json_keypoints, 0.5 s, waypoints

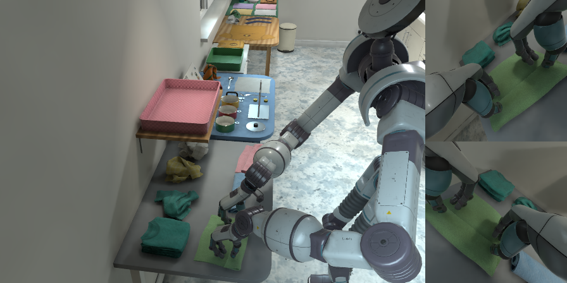R 543 217 775, -11 1 -99, 99 10 -11, 19, tips 21 38 154, 30 77 155, 6 77 154. L 549 380 774, -12 2 -99, -96 25 12, 18, tips 21 -39 153, 30 -77 155, 6 -77 154. Base. Camera 456 1285 1892, 13 -82 -56, -99 -15 -1
{"right": {"points": [556.5, 215.9, 894.4, 523.6, 215.0, 777.4, 561.7, 218.9, 773.0], "thumb": [21.3, 38.3, 153.5], "index": [29.7, 77.3, 154.6], "middle": [5.9, 77.2, 154.4]}, "left": {"points": [562.6, 377.1, 893.5, 530.4, 384.3, 776.6, 566.9, 374.8, 772.1], "thumb": [21.5, -38.9, 153.2], "index": [29.9, -77.2, 155.0], "middle": [5.6, -77.3, 154.5]}, "base": [0.0, 0.0, 0.000]}

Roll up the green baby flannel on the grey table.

{"right": {"points": [551.0, 216.3, 884.1, 523.0, 214.6, 765.8, 561.8, 218.5, 763.0], "thumb": [21.3, 38.4, 153.5], "index": [29.7, 77.7, 155.1], "middle": [5.9, 77.4, 154.5]}, "left": {"points": [557.1, 378.0, 882.8, 530.8, 384.1, 764.4, 567.5, 374.5, 761.8], "thumb": [21.5, -38.5, 153.4], "index": [30.2, -77.5, 154.3], "middle": [5.5, -77.3, 154.5]}, "base": [-0.1, -0.3, 0.000]}
